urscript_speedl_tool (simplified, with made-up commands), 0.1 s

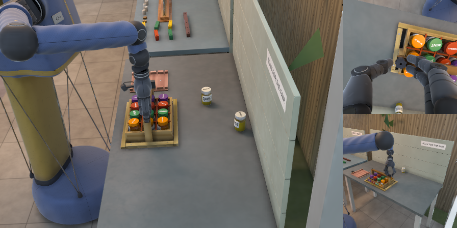R -171 1026 1469, -1 100 0, -13 0 99, 33, tips 0 -29 177, 15 27 178, -15 27 178. Base. Camera 1185, -4 58 82, 100 6 0

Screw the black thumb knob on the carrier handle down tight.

speedl(in_tool([-0.005, -0.003, -0.002, 0.00, 0.00, -1.78]), a=5)
rq_move(198)
set_thumb([0.000, 0.000, 0.000])
set_index([0.000, 0.000, 0.000])
set_middle([0.000, 0.000, 0.000])
set_base([0.000, 0.000, 0.00])
